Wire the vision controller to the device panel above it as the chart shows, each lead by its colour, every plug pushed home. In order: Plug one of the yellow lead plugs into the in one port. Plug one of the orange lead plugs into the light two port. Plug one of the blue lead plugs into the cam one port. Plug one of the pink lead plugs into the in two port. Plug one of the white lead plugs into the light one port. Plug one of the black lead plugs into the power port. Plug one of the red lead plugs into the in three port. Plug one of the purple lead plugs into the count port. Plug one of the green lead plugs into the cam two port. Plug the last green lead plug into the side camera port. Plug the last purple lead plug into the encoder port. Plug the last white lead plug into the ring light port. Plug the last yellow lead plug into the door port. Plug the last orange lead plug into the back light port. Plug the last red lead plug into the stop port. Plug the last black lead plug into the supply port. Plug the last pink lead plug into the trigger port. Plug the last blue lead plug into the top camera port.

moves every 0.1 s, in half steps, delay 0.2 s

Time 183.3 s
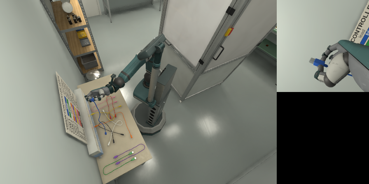C558 R438652335495459409401512500004t520533607i522559609m507545562e528661447

R466502576488516509500
R466502576491516510500
R468502577491516510500
R466502578489516511500
R468500577489518511500
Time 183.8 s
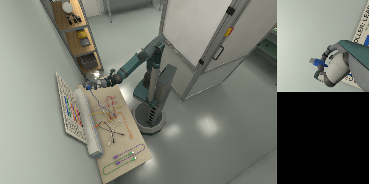C558 R429652355486451414401504514004t520533607i522559609m507545562e530661450

R471500578490518513500
R474502579490518513500
R476502581489518515500
R479502582488518518500
R483502582488518518500
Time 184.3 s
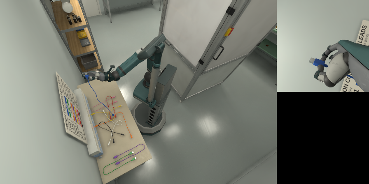C558 R422652376480441421404494529004t520533607i522559609m507545562e531661451

R488502584488518520500
R493502585489518522500
R495502584489518522500
R497502585490518519500
R502502585491518516500
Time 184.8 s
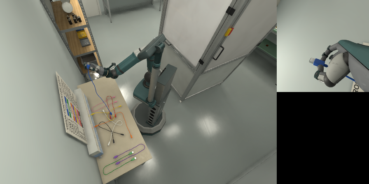C558 R420652397480431431413480545004t520533607i522559609m507545562e529661450

R506500586493518514500
R508500585494518511500
R511500582497518508500
R510500563498514505500
R504500533
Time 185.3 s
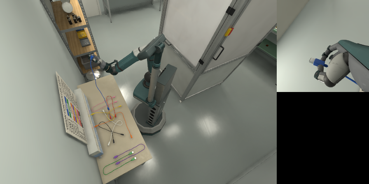C558 R421652419478426437424473559004t520533607i522559609m507545562e530661451

R500500511
hold
hold
hold
hold
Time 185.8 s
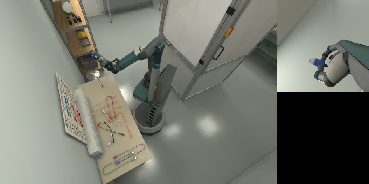C558 R422652423477425438426473561004t520533607i522559609m507545562e531661451

hold
R504500522499506503500
R508500542500510504500
R509500544499510503500
R508500536499508503500
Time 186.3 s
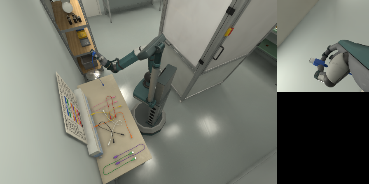C558 R423652427475424439429472564004t520533607i522559609m507545562e531661451

R504500520
R501500508500502500500
hold
hold
hold
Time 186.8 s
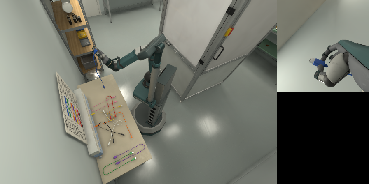C558 R424652432474424440431471567004t520533607i522559609m507545562e533661451

hold
hold
B497500498
B492500494
R502498499 B487500489
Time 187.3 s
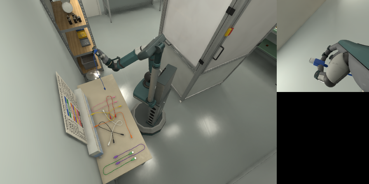C558 R424652432474424441431472567004t520533607i522559609m507545562e533661451

B481500485
B476500480
B471501476
B467501472
R501500502 B462501470
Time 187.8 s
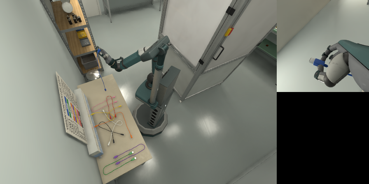C558 R432652433470424442436471571004t520533607i522559609m507545562e542661445

B457501466
B452502461
B448502457
B445502456
B441503454
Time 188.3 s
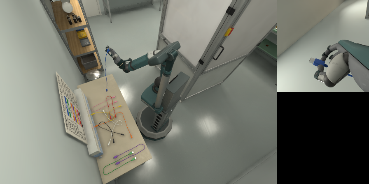C558 R451652434462424447446472579004t520533607i522559609m507545562e561661431

B438503450
Rt504513494i500486491 B435503448
B433503446
B431504444
Ri502488493 B429504443
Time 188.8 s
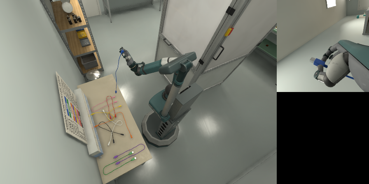C558 R477652430453424455462472588005t522532607i518558608m507545562e585661406

R501500502 B427504443
B425504441
B425504440
Rt500514493 B425504440
B425505440
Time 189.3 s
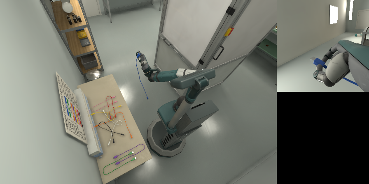C558 R506652419444424467482471594005t523532607i518558608m507545562e606661372

B425505439
B426504442
B427504444
B429504443
B431504444
